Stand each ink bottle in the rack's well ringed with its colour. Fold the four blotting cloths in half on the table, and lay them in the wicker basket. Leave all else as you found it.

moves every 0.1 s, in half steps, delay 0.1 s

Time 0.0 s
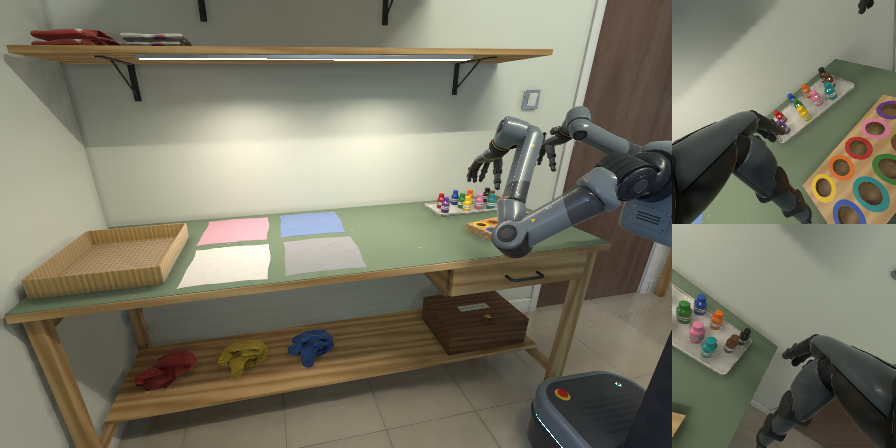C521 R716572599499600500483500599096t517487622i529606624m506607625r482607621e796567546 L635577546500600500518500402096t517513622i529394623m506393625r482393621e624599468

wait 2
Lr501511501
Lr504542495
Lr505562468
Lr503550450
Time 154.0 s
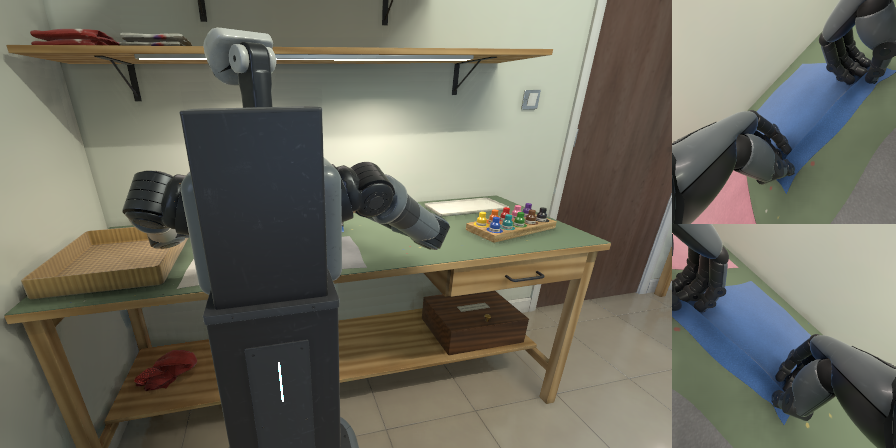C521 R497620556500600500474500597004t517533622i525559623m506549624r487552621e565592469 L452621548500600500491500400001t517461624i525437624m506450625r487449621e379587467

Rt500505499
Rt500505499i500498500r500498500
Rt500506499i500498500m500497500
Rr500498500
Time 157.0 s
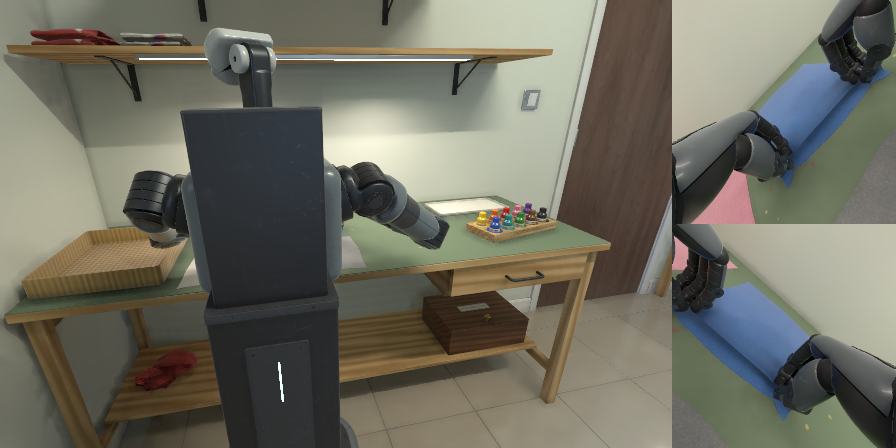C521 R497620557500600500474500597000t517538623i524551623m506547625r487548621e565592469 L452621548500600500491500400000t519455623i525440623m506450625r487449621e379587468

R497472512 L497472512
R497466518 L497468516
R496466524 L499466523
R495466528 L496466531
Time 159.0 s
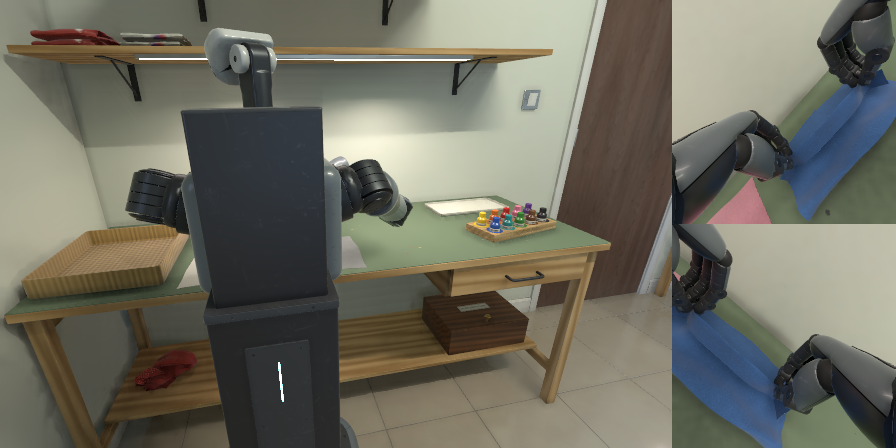C521 R491615592500600499474501597000t517538623i524551623m506547625r487548621e542584493 L446615584500600500491500400000t519454623i525440623m506450625r487449621e397572481

R498516504 L500518504
R501510503 L499510502
R499504502 L499504502
hold
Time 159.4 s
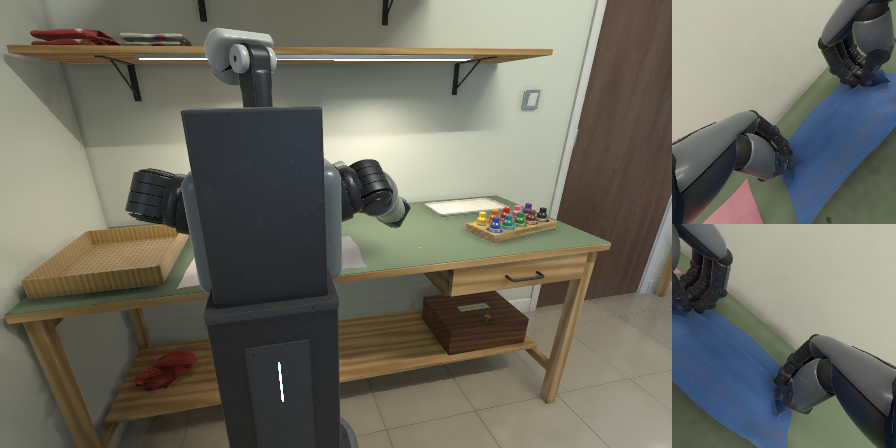C521 R490618593500600500474500597000t517538623i524551623m506547625r487548621e542584493 L445618585500600500491500400000t519454623i525440623m506450625r487449621e399573481

hold
hold
Rt503524489i499490495m500494496r500503501 Lt502476488i499509497m500509495r500498500
Rt501507497i500504500m500509500r499509501 Lt499497497i500499500m500494499r499488501
Rt500485501i502520502m500521501r498527502 Lt498521501i501487502m500482501r498476501
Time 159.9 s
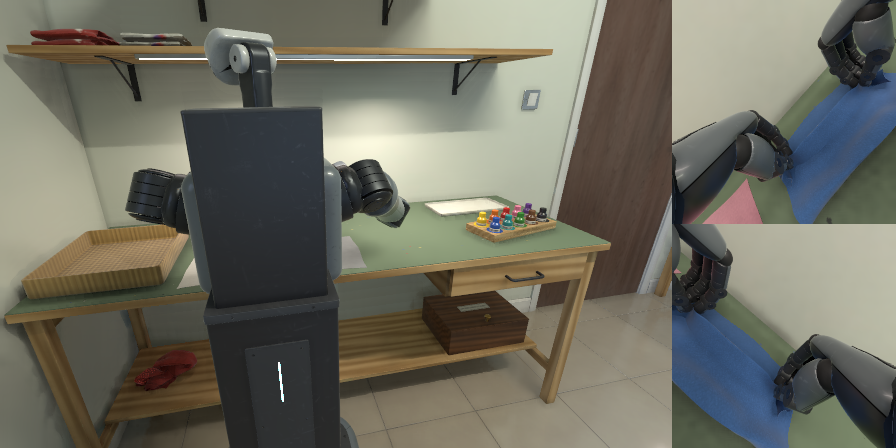C521 R490618593500600500474500597000t518539622i524553623m506549625r487551621e542584493 L446619585500600500491500400000t519454622i525440623m506449625r487445622e399573481

Rt499477502i502524502m500530502r498526500 Lt497530501i502483501m500479500r498482500
Rt499476502i502520501m500521500 Lt498529501i501485501m500484499r499491499
Rt499488500i501509499 Lt499514500i501493500m500488499r499493499
Ri500502500
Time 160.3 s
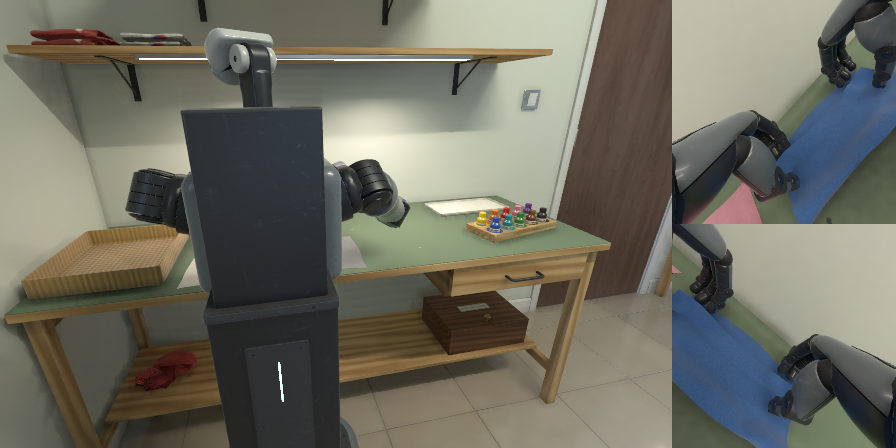C521 R490618593500600500474500597044t517517624i526577625m506577625r485577621e542584493 L446619585500600500491500400042t517483623i526422625m506427624r485426621e399573481

Rt500499500 Lr500496500
hold
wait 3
R499502502 L499502502
R500502504 L498504504
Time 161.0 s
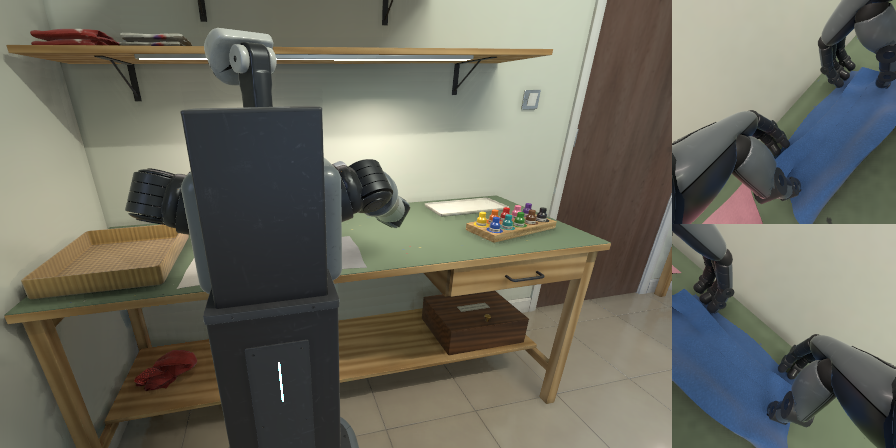C521 R490618593500600500474500597045t517516624i526577625m506577625r485577621e541584493 L445619585500600500491500400045t517484624i526422625m506423625r485422621e399573481

R499504508 L500506506
R497504512 L498506510
R496502516 L497504516
R497500518 L497502518
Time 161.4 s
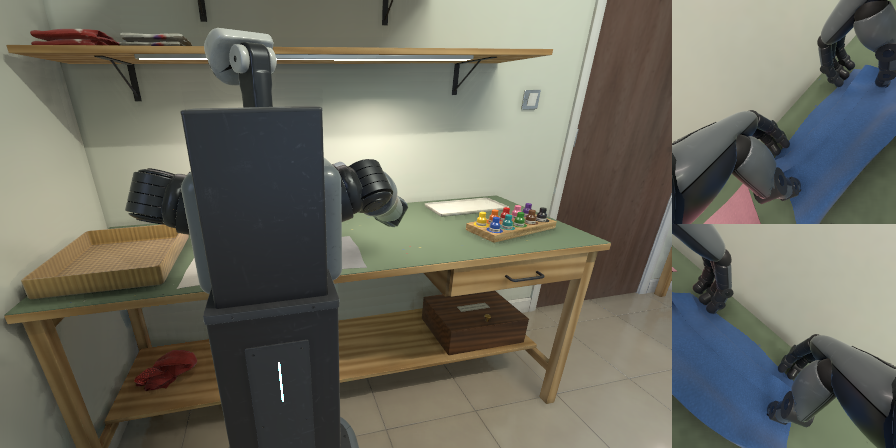C521 R490618596500600499474500597045t517516624i526577625m506577625r485577621e539583494 L445620587500600500491500400045t517484624i526422625m506423625r485422621e402572482

R499498519 L498498521
R497492518 L499494519
R498488514 L497488516
R497486512 L497486512
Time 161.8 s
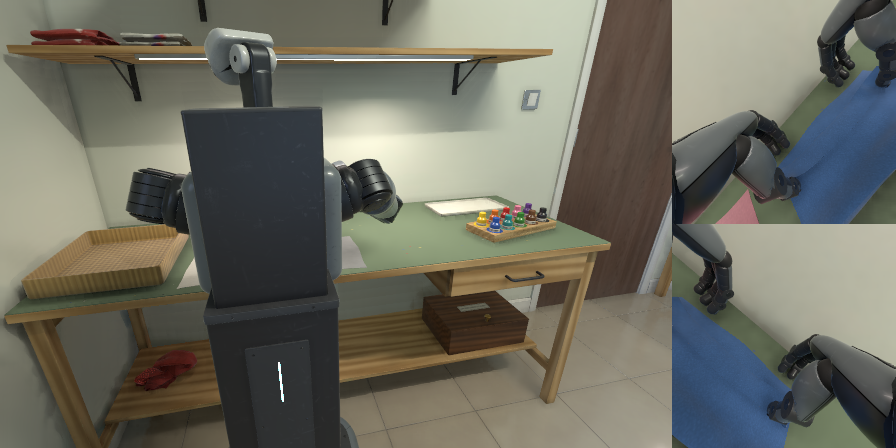C521 R489617600500600499474500597045t517516624i526577625m506577625r485577621e536581497 L444619591500600500491500400045t517484624i526422625m506423625r485422621e407569483

R498484510 L498484510
R500486506 L500486506
R500488504 L500490504
R501492503 L498492504
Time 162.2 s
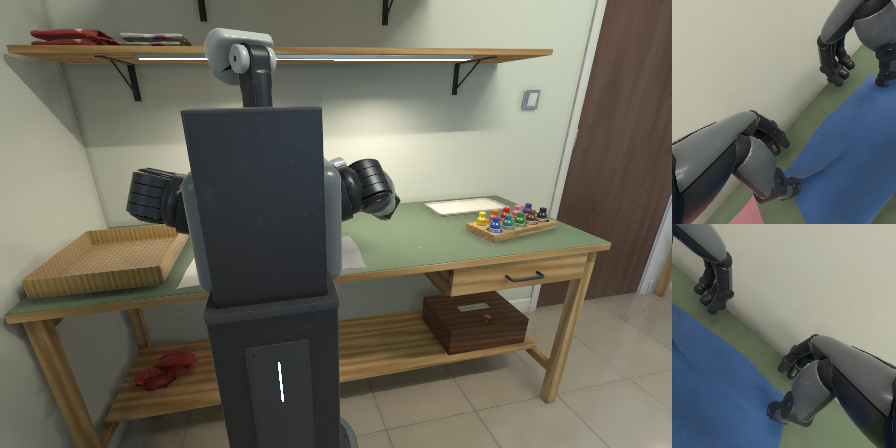C521 R489615601500600500474500597045t517516624i526577625m506577625r485577621e535579498 L444616593500600500491500400045t517484624i526422625m506423625r485422621e409566484

R499496502
hold
hold
hold
R501498498t500506500i499494500m500494500r500494500 L500500500t500494500i499505500m500506500r501506500
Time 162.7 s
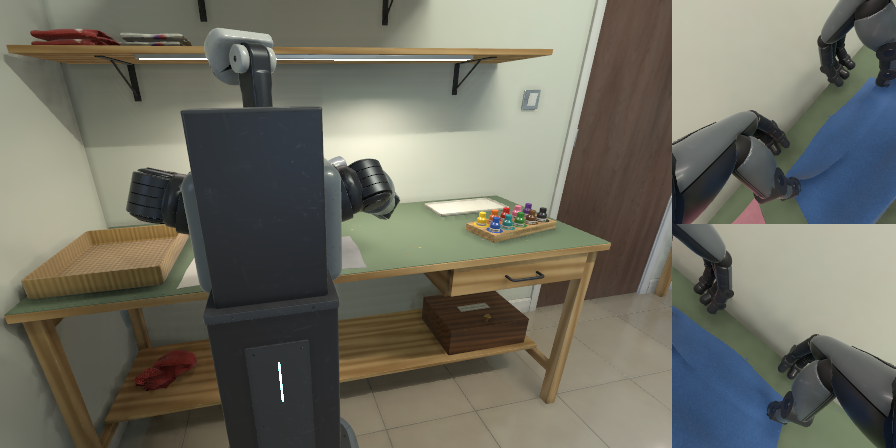C521 R489614602500600500474500597045t517516624i526577625m506577625r485577621e534579498 L444616593500600500491500400045t517484624i526422625m506423625r485422621e410566484

R501494498t500511500 Li499511500m500510500r501510500
R501488498t500505500i499493500m500494500r501494500 L501500503t500495500i499507500m500505500r500506500
R500482496t500504500i499494500m500494500r500495500 L503500503t500496500i500505500m500505500r500505500
R500476494t500503499i500496499m500498499 L504498506t500496500i500502500
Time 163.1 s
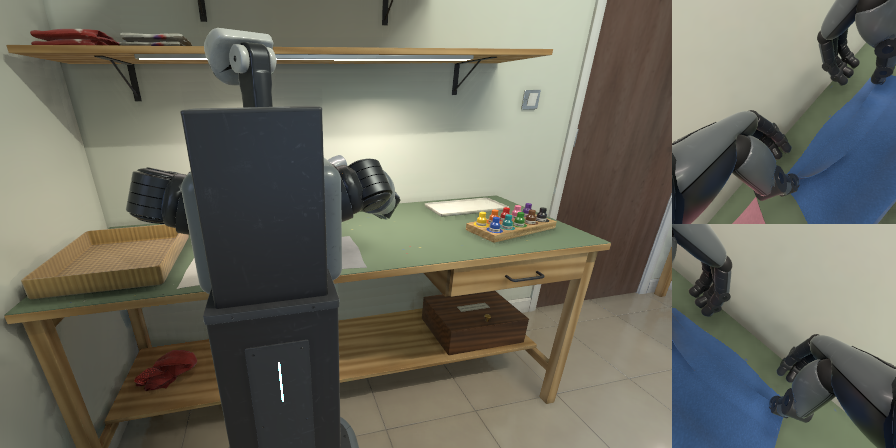C521 R489612601499600500474500597029t517523624i525569625m506570625r485570621e535579498 L444616594500600500491500400031t517478624i526431625m506431625r485431621e411565484

R500474494t501514497i499492498m500496499 L506498507t500496500
R500474494t500501500i500499500m500499500 L507498505i500503500r500504500
R500474494t501507498i500495499m500496499 L507498505t501489498i499507499m500504499r501507500
R500476496t500495501i500503500m500500501 L505498504t500499500i500499500m500499500r500499500e520484504
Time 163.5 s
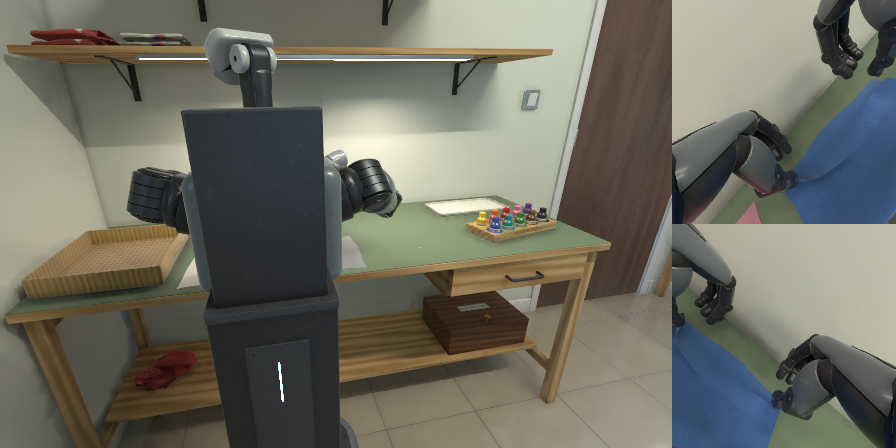C521 R489606600500600500474500597018t517530623i525564624m506567624r486568621e536577498 L445615595500600500491500400021t517472623i525435625m506434624r486436621e417563485

R502478496i500503500m500501500 L505498504i500498500m500499500e517484501
R502484496 L503498503
R501490498 Li500499500
hold
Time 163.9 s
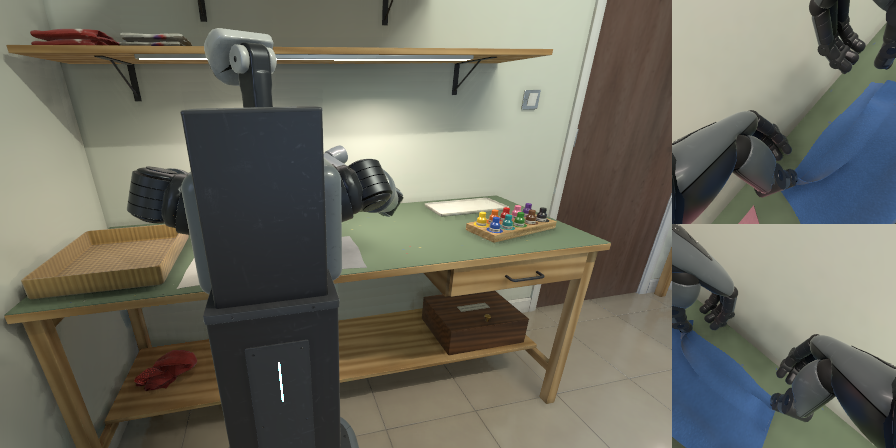C521 R489603599500600500474500597024t517527623i525567624m506567624r486568621e537577498 L446615596499600500491500400024t517473624i525433625m506433624r486433621e419560485

hold
hold
R502500496 L501502498501500498500
R504500495 L502502496503500499500
R509498493e515498495 L499506493507500499500
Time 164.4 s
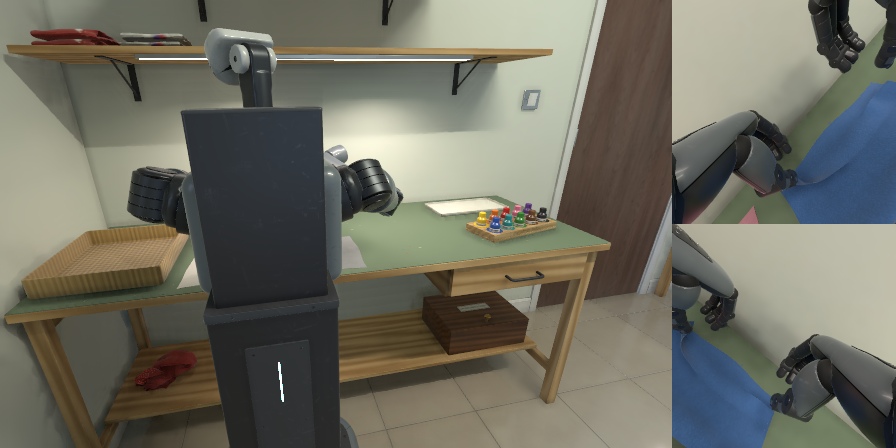C521 R490603599500600500474500597024t517527623i525567624m506567624r486568621e538577498 L446615596500600501491501400024t517474624i525433625m506433624r486432621e416562485

R513496490501502498500e520498493 L500508489512502498500
R518496488 L504512486517504496500
R521496487500502500500 L511512489519506495500
R523496486 L518510494519508497500
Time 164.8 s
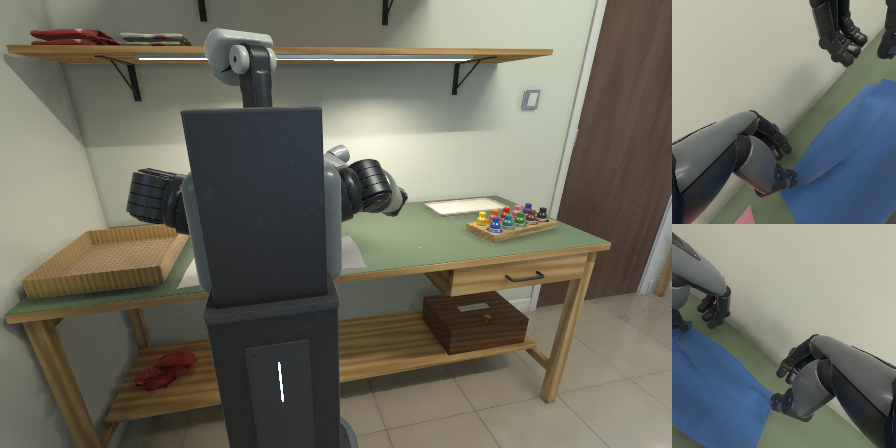C521 R493602597500600500475500597024t517527623i525567624m506567624r486568621e542577496 L447617594502599511489511401024t517474624i525433625m506433624r486432621e403570483

R523494486500502500500 L522506500517508496500
R521496485 L523504503514506497500
R521496485500502500500 L523504503512506498500
R521496485 L523500503510506498500
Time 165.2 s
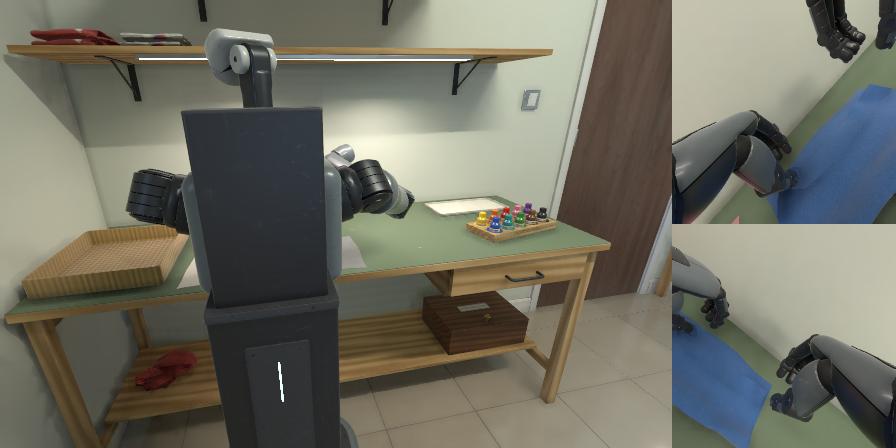C521 R498601594500600501476500597024t517527623i525567624m506567624r486568621e547578494 L452618594504597522484523404024t517474624i525433625m506433624r486432621e402574481

R523496486500502500500 L521500502508504497500
R523496486 L523500503507504499500
R521496485500502500500 L524500504507504499500
R521494485 L524498506
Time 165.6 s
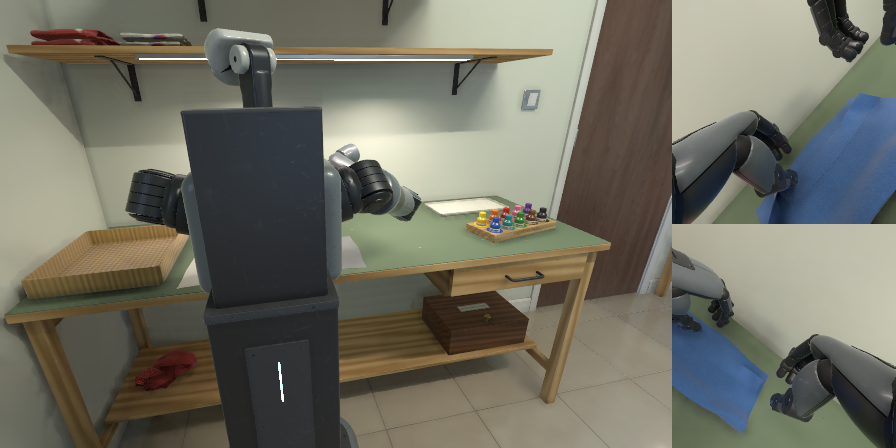C521 R502600591500600501478499597024t517527623i525567624m506567624r486568621e551579491 L457618595506596528481528406024t517474624i525433625m506433624r486432621e404575481

R523496486498502499500 L520500504505502498500
R521494487 L523500503507504499500
R521496485500502500500 L523500503
R521496485500502500500 L523498503505502498500
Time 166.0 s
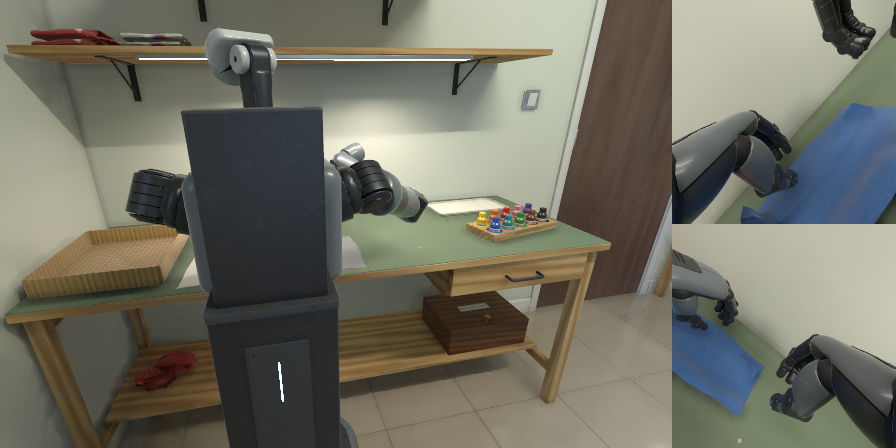C521 R507599588501600500479500598024t517527623i525567624m506567624r486568621e555579488 L462619597508595531479532408024t517474624i525433625m506433624r486432621e408575481

R523496486 L523498503507504499500
R521494487500502500500 L522500505507504499500
R521496487 L522498505505504498500
R523496486500502500500 L522498505505502498500
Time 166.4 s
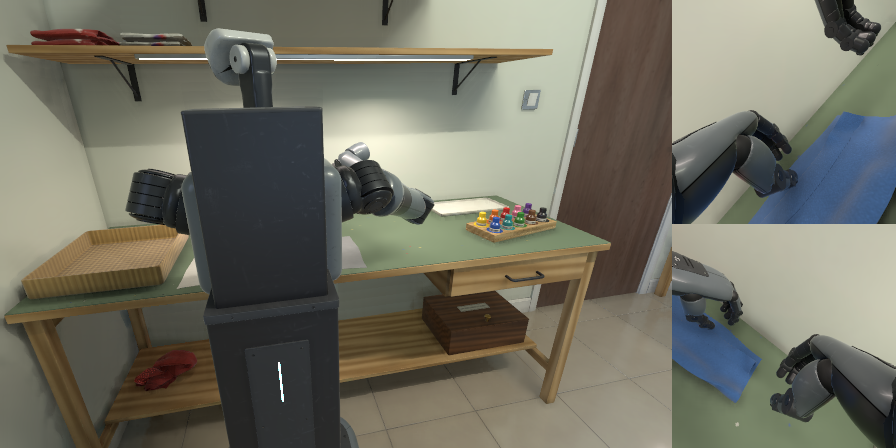C521 R512598585501600501481499598024t517527623i525567624m506567624r486568621e559579485 L467618598510593535477536410024t517474624i525433625m506433624r486432621e412575481

R523496486 L523498503505502498500
R519496486499502502500 L518498503504502500500
R515496489 L514498504504502500500
R512498492498502499500 L510500502
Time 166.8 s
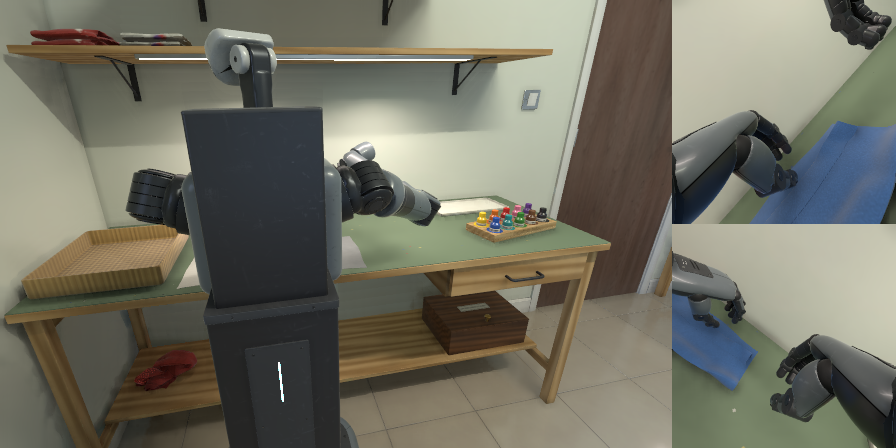C521 R517598582500600501482499598024t517527623i525567624m506567624r486568621e562579482 L471618599511592538476539411024t517474624i525433625m506433624r486432621e416575481

R506498496 L506502500
R503498499
hold
L500498500
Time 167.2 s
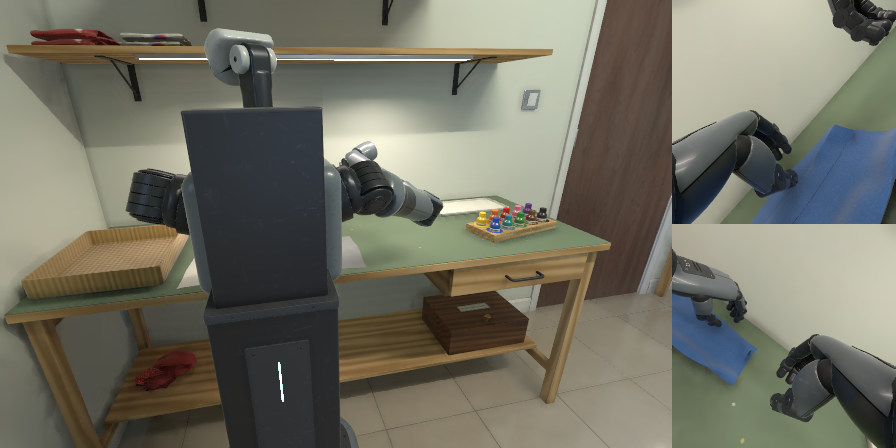C521 R518597581500600500483500598024t517527623i525567624m506567624r486568621e563579482 L473618599511592539475540412024t517474624i525433625m506433624r486432621e418575481

hold
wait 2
R496502500t500504500i500497500m500496500r501494500 L499496497t500495500i500505500m500505500r501506500
R490502502502498501500 L497490497
R481504505502496501500t500504500i500496500m500496500r500495500 L492482494t500495500i500505500m500505500r500505499
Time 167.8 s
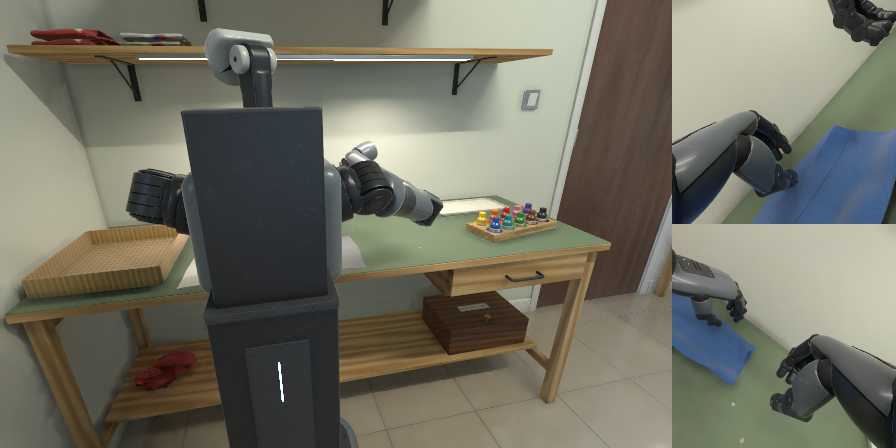C521 R517598581500600500482500598020t517528623i525565624m506565624r486565621e562579482 L473617599511592539475540412019t517471624i525435625m506436625r486436622e416575481

R472508505502496501500t500503500i500497500m500496500 L489474489t501496499m500501499
R462512508502494501500t500501500i500499500m500499500 L479472482496500500500t501487496i499507498m500503499r500501500
R454514511502492501500t501511497i500495499m500497499 L469474476488498502500t500497499i500502499m500501500e444488504
R451516514504490502500t500501500i500500501m500499500 L459484474482494506500t501491497i500505498m500503499
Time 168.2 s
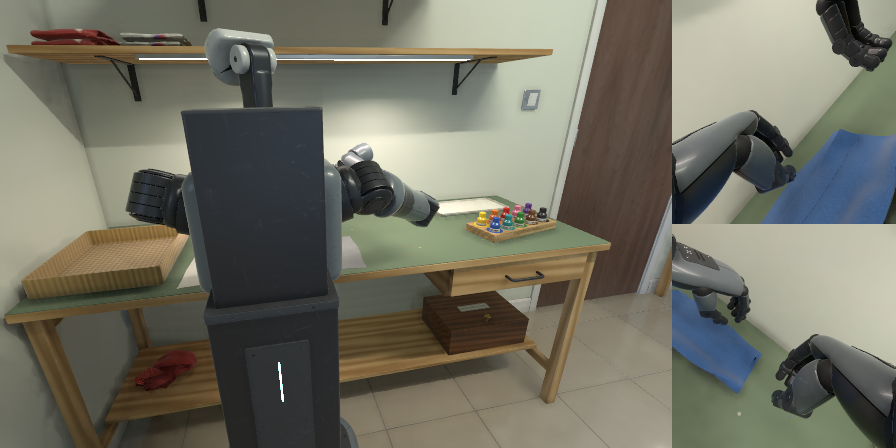C521 R511600583500600501478499598013t517532623i525562624m506562624r486561621e559580485 L469612596511592537476538411005t517462622i525442624m506439624r486439621e406575481

R449516513504490500500t501510497i500494498m500497499 L453492472478492506500t502486495i499508497m500505498
R447518512504490500500t499496502i500500501m500500501 L452496469476492505500t500504501i500498501m500499500
R448516515504490502500t500504499i500497499m500499500 L452496471476494505500t500500501i500500501m500501500
R451520514504492502500t499494502i500503501m500501501 L452498471476494505500t499511504i500495502m500497502
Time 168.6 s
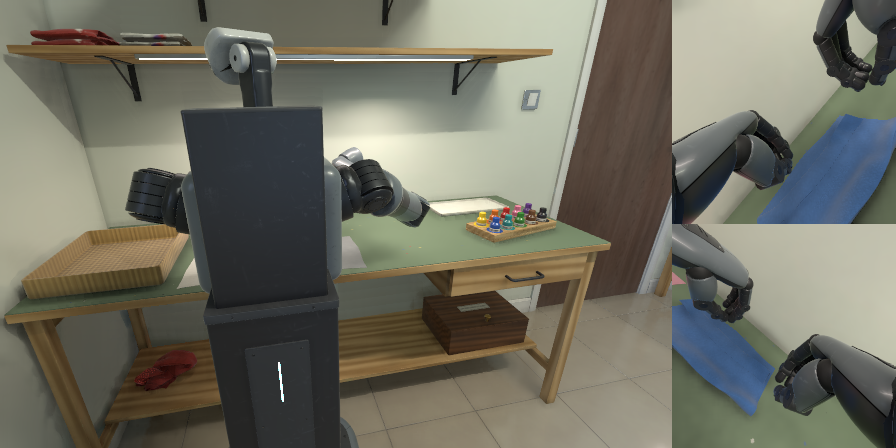C521 R500603586499600504471496596006t517537622i525559624m506560624r486561621e552582488 L459610589506597523480523405000t518459621i524443623m506441623r486439621e397572481

R454528511502492501500 L453502472478492506500
R466538508502494501500i500502501 L460514477481492505500
R482544506 L470526483485496505500t500502500
R493542501502498501500 L484532491490498502500
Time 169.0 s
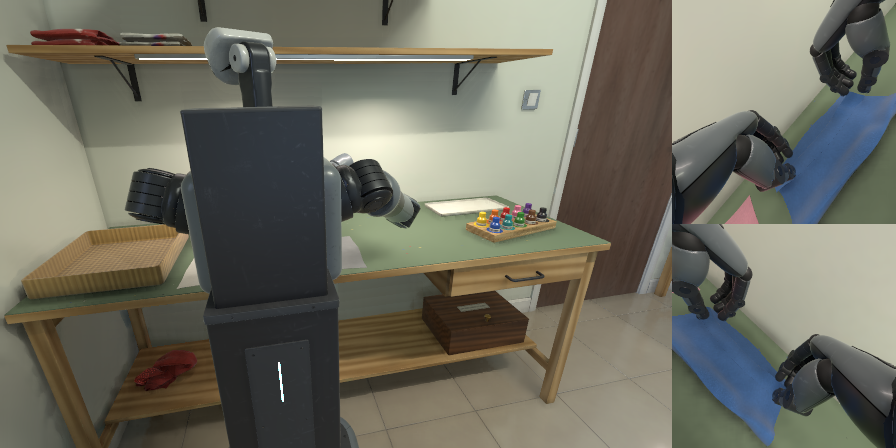C521 R491610588499600505466495594011t517533624i525561625m506560625r486561621e548585489 L449613583502600508485509401011t517467624i525440625m506440624r486439621e393572480

R498534499 L494532498
R500522500 L500524500
R500512500 L501514498
R500506500
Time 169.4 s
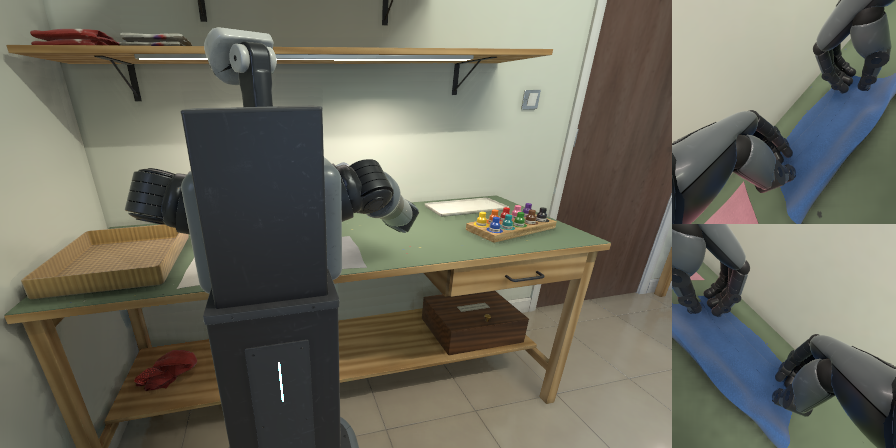C521 R491617589498600506466494594011t517533624i525560625m506560625r486561621e547587488 L448618582501600505486506401011t517467623i525439625m506440625r486439621e393574480

L500502500
hold
L500500500
hold
R501502498
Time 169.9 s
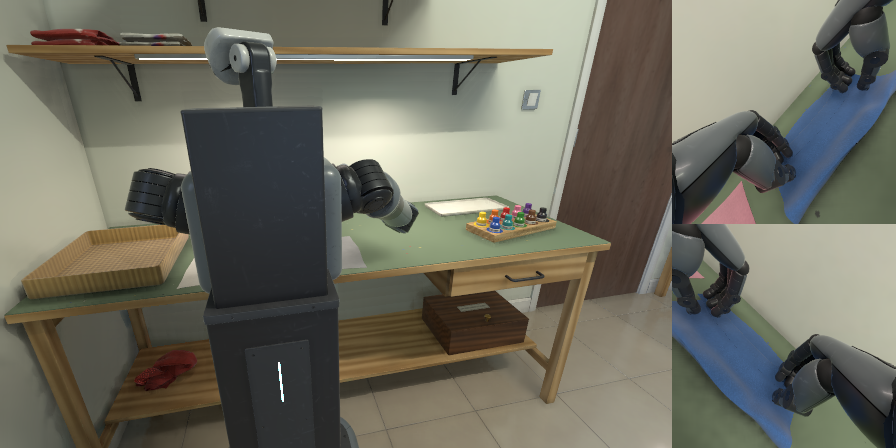C521 R491617589498600506466494594011t517533624i525560625m506560625r486561621e547587488 L448619582501600505486506401011t517467623i525439625m506440625r486439621e393574480

L500502500
R500504500 L500504500
R500504500 L500504500
R500504500 L500504500
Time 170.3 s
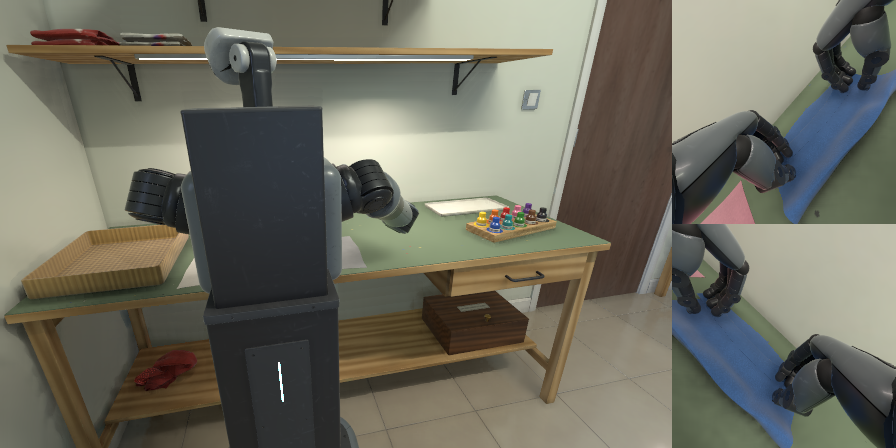C521 R491618589498600506466494594011t517533624i525560625m506560625r486561621e547587488 L448620582501600505486506401011t517467623i525439625m506440625r486439621e393574480

R500504500
R500504500 L500502500
R498504499 L500502500
R498504499 L500504500
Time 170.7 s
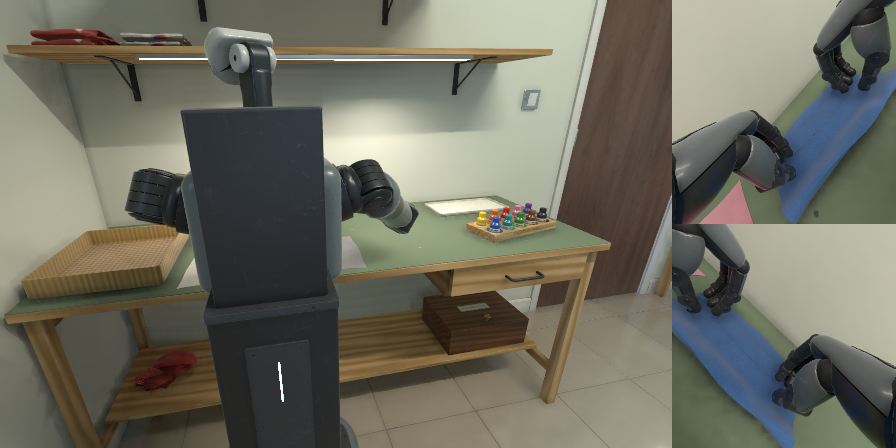C521 R491619589498600506466494594011t517533624i525560625m506560625r486561621e547587488 L448620582501600505486506401011t517467623i525439625m506440625r486439621e394575480

R500504500 L500504500
hold
R500504500 L500502500
L500504500
R500506500 L500504500
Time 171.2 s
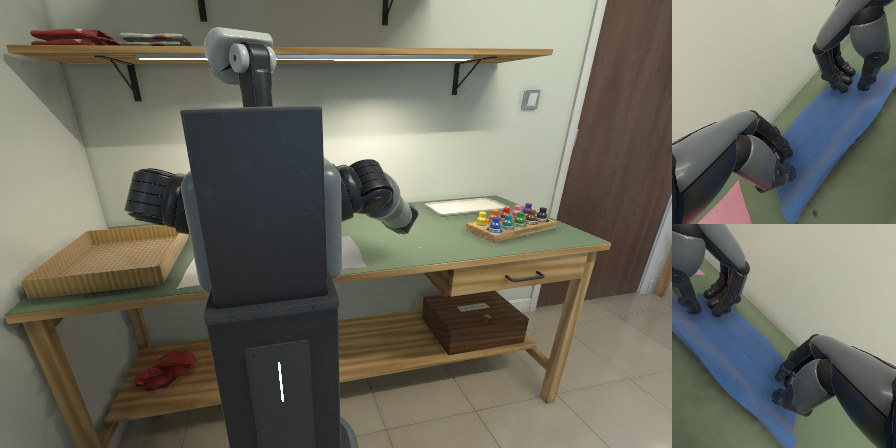C521 R490619589498600506466494594011t517533624i525560625m506560625r486561621e547588488 L448621582501600506485506401010t517466623i525439625m506440625r486439621e394575480

hold
hold
R501506503t501498500i500502500m500502500r500502500 L499504502t500504501i500497500m500497500r500497500
R501506507498500499500t501491500i501508500m500508500r499507500 L497504507499500502500t500511501i501492500m500491500r499492500
R499506513t501484499i501513500m500513500r499512500 L496504514t500519500i501487500m500486500r499487500
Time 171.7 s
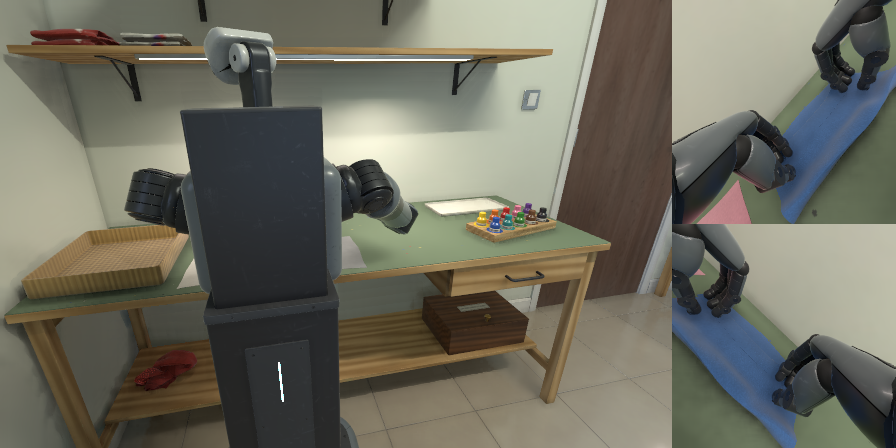C521 R491619589498600505466494594016t517531623i525563625m506563625r486564621e546587488 L448621583501600505485506401016t517468624i525436625m506436624r486436621e395575480

R499504517498500499500t500477499i502516500m500516500r499512500 L496504516497500501500t500526499i502484500m500484500r499488500
R500504515498500499500t500471498i502517500m500517500r499515500 L495506513t500530498i502483500m500483500r499484500
R500504515498500499500t499471498i501515500m500515500r499516500 L492504514t499529497i501486500m500486500r499486500
R500506515498500499500t499477497 L492504514498500499500t498523497m500492500r499489500
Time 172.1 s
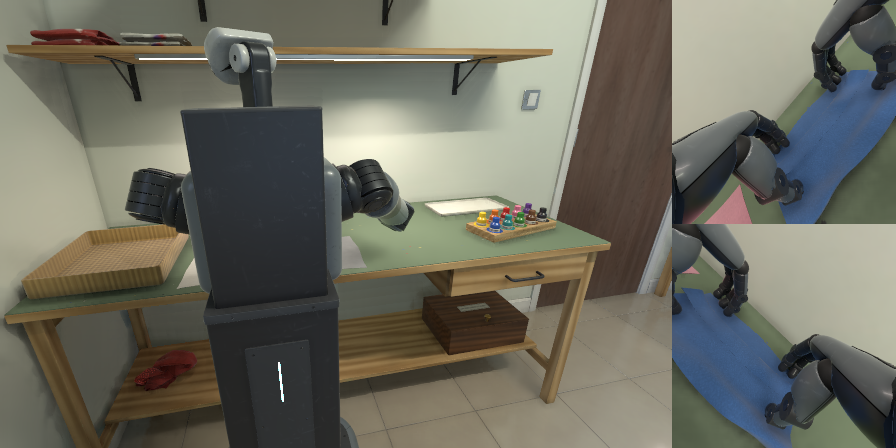C521 R490619592499600504466496594064t519504622i527584625m506584625r484583622e544586491 L447621586500600504485504401066t519498622i527416625m506415625r484417621e398573481

R500504515498500499500t498486498 L494504515497500501500t498514497
R501502513t498498501i500499500m500499500r500500499 L496502514t499504499
R502502510t499520504i499492500m500496500r501493499 L496500509t499497502i500502500m500501500r500501500
R500502504t501535502i499486499m500493499 Lt500477505i499509500m500505500r501506500
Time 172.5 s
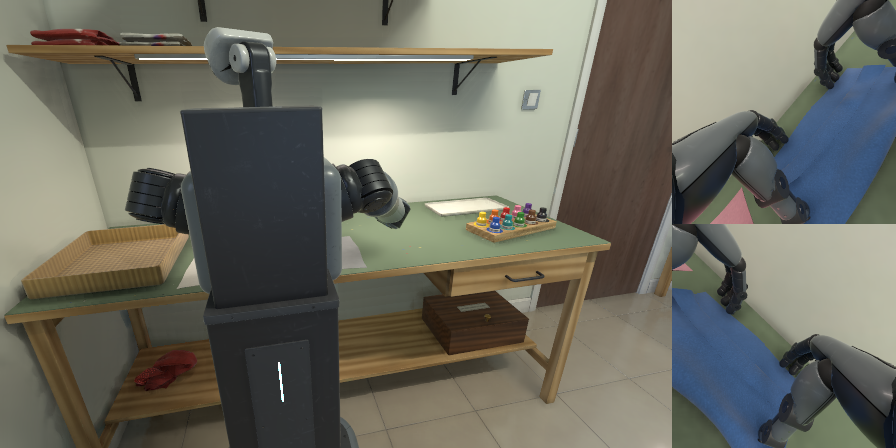C521 R490620595499600503466497594073t517495622i527585625m506585625r484586621e541585492 L446622588500600503485503401080t517509621i527413625m506413624r484412621e401571482

R499504502t502541498i499483498m500491498 L500502500t501463502i499516499m500508499
Rt500501500i501508500m500506500r499506500 L502504501t502460498i499517498m500510498r500505500
R499508502500500500500t500485500 Lt501501499i501491500m500494500r500495500
R499506502t499477500m500508501 Lt500517500m500491501
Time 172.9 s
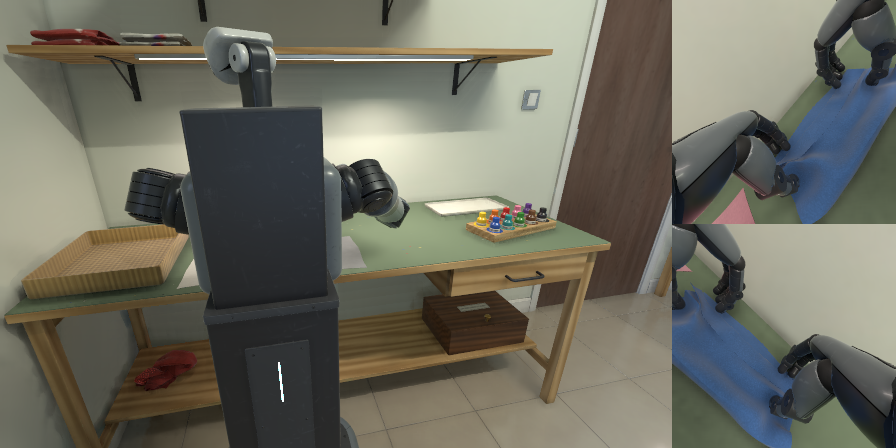C521 R490619595499600503466497594052t517516624i527584625m506586624r484587621e541584493 L446621588500600503485503401036t517476623i526426624m506420623r484417621e401571482

Rt500481499 Lt500524500
Rt500486499 Lt500519499
Rt500491499 Lt500513499
Rt500496499 Lt500508499i500499500
